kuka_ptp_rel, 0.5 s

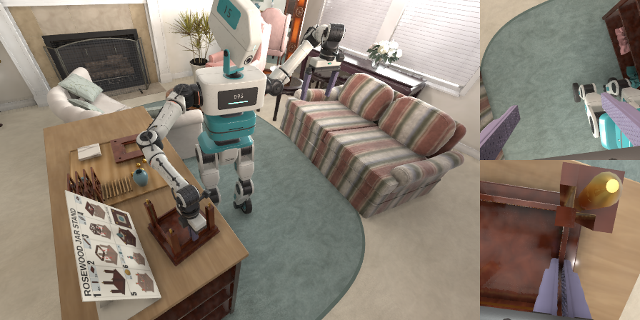R joints 74 41 -79 63 78 -85 -91, 575 -340 861, 0 -1 -100, 93 38 0, 6. L joints 8 137 24 104 -35 102 -152, 298 324 1267, 0 0 -100, 0 -100 0, 128. Torso joints 390. Base. Camera 1061 -381 1716, -68 31 -67, 36 93 6

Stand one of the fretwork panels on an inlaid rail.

R: PTP_REL {A1 1.55, A2 1.21, A3 0.74, A4 2.22, A5 0.36, A6 -2.35, A7 0.82}
R: GRIP(20.3)
L: PTP_REL {A1 0.28, A2 -0.15, A3 -0.07, A4 0.16, A5 -0.02, A6 0.08, A7 0.05}
